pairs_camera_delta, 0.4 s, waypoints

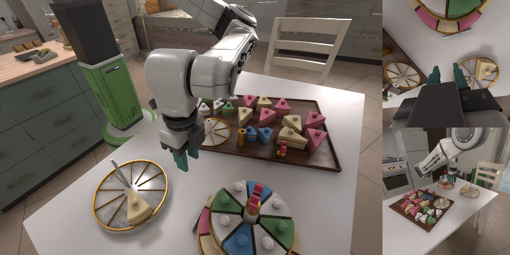R -8 79 437, 10 74 66, -57 58 -58, 34. Base. Camera 484, -10 -74 -66

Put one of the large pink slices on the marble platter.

position x=+134 y=-49 z=+47 rotation rx=-2.3 ry=-16.5 rz=-14.7 | base forward=+0 left=+0 turn_left=+0.0
